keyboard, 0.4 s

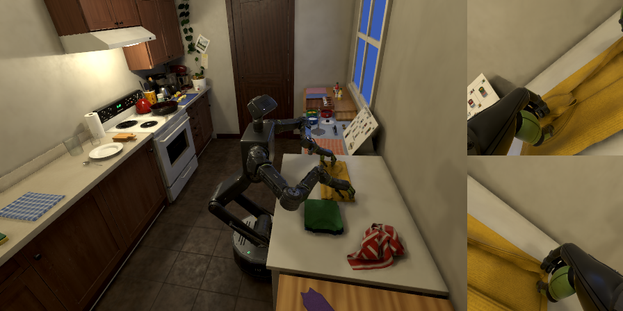R 530 950 1100, 33 94 -10, 90 -35 -26, 22, tips 15 29 124, 21 65 125, 4 65 125, -12 66 121, -27 68 109. L 537 939 1409, 26 96 -6, -93 26 24, 21, tips 15 -29 124, 21 -65 125, 4 -65 125, -12 -66 122, -28 -68 109. Base. Camera 1795, -6 49 87, 99 11 0

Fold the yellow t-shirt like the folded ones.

R> a6 w2 i2 j7 z11 thumb 0 -5 0 index 0 4 0 middle 0 4 0 ring 0 4 0 little 0 5 0 L> a6 f1 w2 i1 j5 z11 thumb 0 5 0 index 0 -5 0 middle 0 -5 0 ring 0 -4 0 little 0 -5 0
